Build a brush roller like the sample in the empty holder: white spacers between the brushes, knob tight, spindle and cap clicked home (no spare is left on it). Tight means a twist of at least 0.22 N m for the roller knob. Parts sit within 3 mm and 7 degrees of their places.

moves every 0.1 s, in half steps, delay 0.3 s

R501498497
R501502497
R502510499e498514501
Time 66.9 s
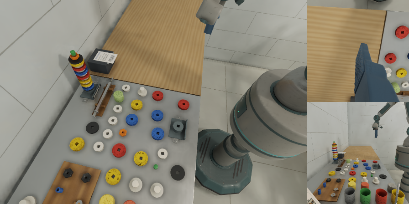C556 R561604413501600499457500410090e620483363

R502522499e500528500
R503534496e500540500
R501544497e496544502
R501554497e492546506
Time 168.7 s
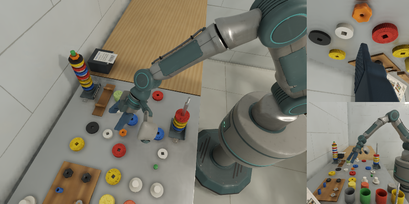C556 R466659321452582469541489409072e572547343

hold
hold
R491504495500500500484
R478514491
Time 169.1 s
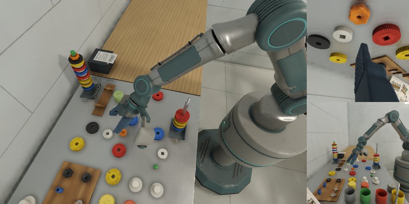C556 R465661320452582470539489409072e572548342

R462530486
R455540484499500502500
R459544485
R469538491
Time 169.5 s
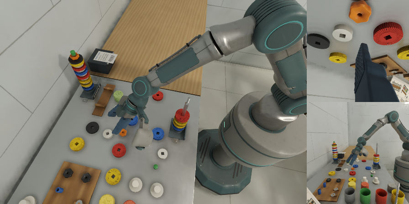C556 R462663319452582470539489409057e567552341

R482528499
R491520503
R497510503
hold
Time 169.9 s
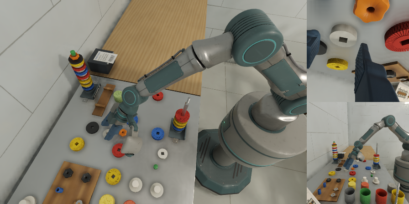C556 R454672316452582470539489409056e561559340

hold
hold
R502496501500500500470
hold
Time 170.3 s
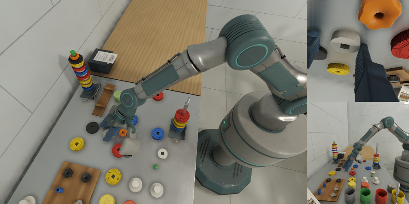C556 R453675317451582470539490409056e559562340

hold
hold
hold
hold
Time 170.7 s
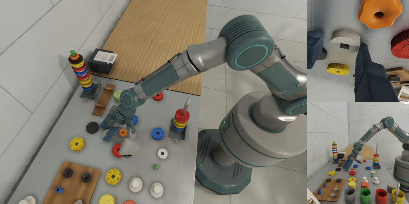C556 R453675316451582470539490409043e559562340

R504494501
R504484501
R504470501
R512448502499496498500
R524426503495494496500
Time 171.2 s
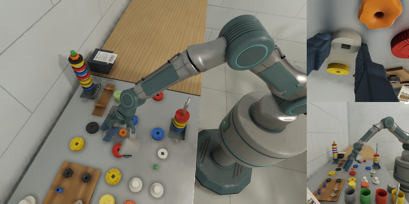C556 R453675316451582470539490409040e559562340

R548408507492486493500
R573400508491480489500
R589398510491474489500
R599400508492470491500
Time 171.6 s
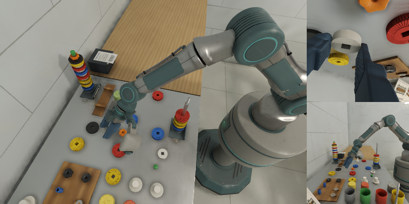C556 R456663317454582466542487410040e566553342

R604404507496466494500
R608408506499462497500
R612412508505460503500
R614416511508458507500
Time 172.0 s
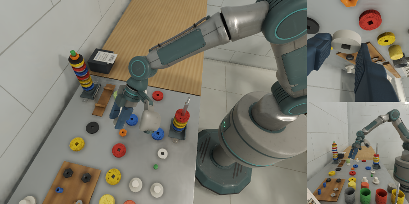C556 R474642319466582454557479421040e582540346

R616420513510456510500
R617424517509454511500
R617426520508456509500
R613426521504460505500
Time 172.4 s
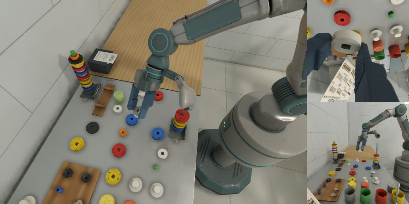C556 R497624320477583449578484440040e601529348

R603432520500468500500
R592440519496474497500
R576454515495478498500
R563470512495482498500
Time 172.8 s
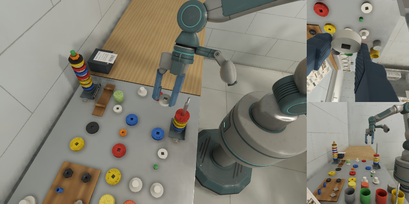C556 R521608324487583446593492465040e620523347

R543490506497488497500
R525502504
R511504501
R506502500500498500500
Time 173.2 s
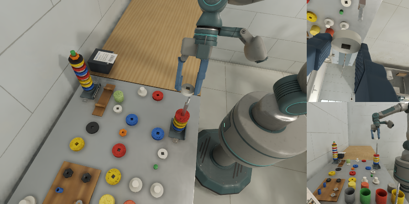C556 R536600327496582442597490478040e628521347

hold
R502498499
R502498499
R502510499
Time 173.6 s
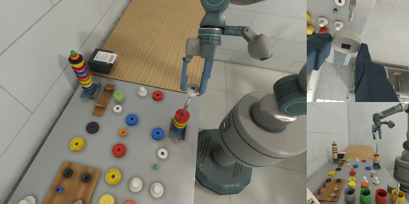C556 R538601327497582442597489481040e629521347

R502522499
R500534500500502500500
R502540499
R502540499
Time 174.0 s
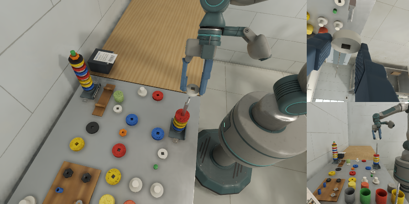C556 R537603327498582442597489481040e628521347

R502536499
R503536501
R503534501
R504528501
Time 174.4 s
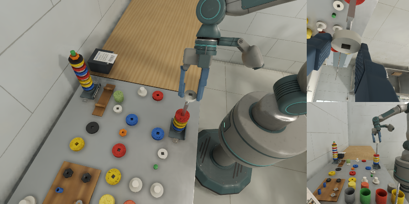C556 R537610327497581442597489480040e626522348

R502520499
R502516499
R502518499
R503524501
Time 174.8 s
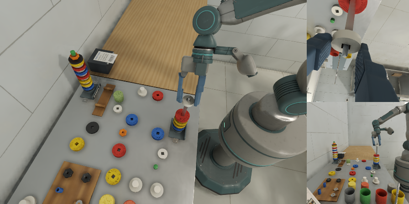C556 R537618327497581442597489480040e622522348

R503532501
R503548501
R502560499
R502558499
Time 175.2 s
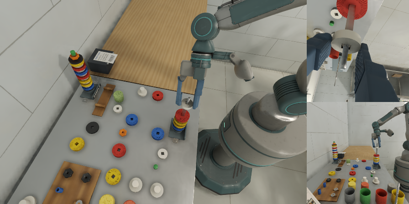C556 R537622327497582442597489480040e621523349

R504548501
R504534501
R503522501
R502510499
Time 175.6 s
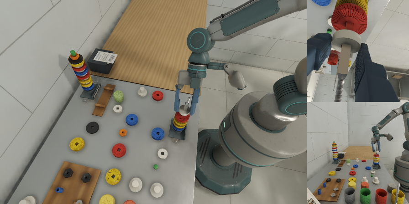C556 R537634327497581442597489480040e614524350

hold
hold
hold
R503498501500500500532
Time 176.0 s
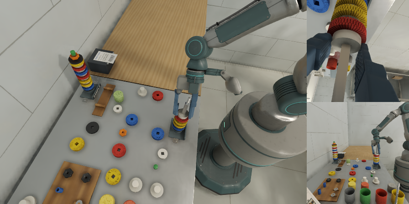C556 R538640327497581442597489480040e611525351

hold
hold
R502496499
hold
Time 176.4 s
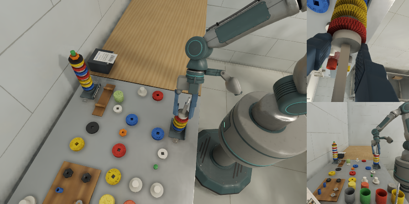C556 R538640327497582442597489480050e611525351

hold
R504494507
R511486515
R516474531
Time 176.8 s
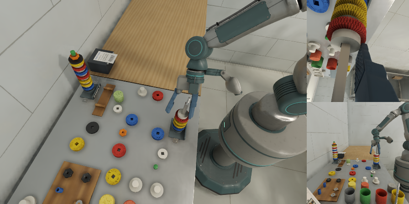C556 R538640327497582442597489480072e611525351

R517462547
R505462555500496500500
R489474552499488498500
R464494540496484495500
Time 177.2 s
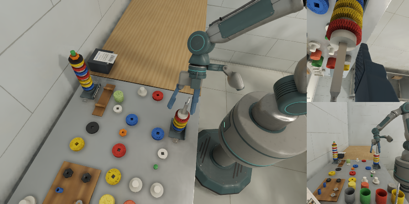C556 R540635333497581442597489480072e615524351

R438512532493482491500
R415528524493488489500
R395540516493500489500
R381548511494508493500
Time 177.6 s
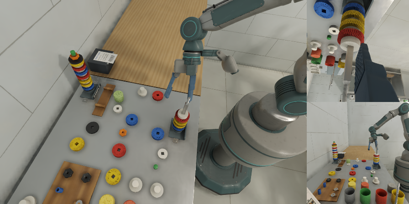C556 R533633343506580440598486490072e604528357

R374552513498510499500
R383554516502504506500
R402554522504494511500
R424552524505486515500
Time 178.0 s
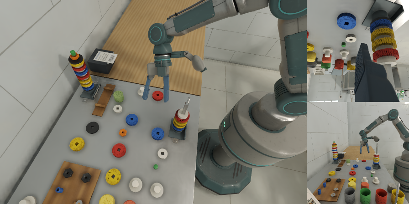C556 R508643346510577437597479489072e580543363

R444550523507484517500
R464544514507488513500
R483534505503494508500
R494520499502498504500
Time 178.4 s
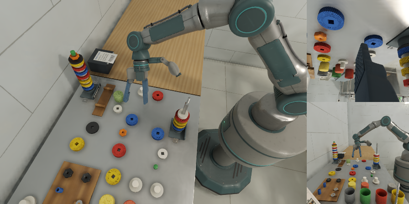C556 R491655351509580440599487498072e566557366

hold
hold
R502498500
hold
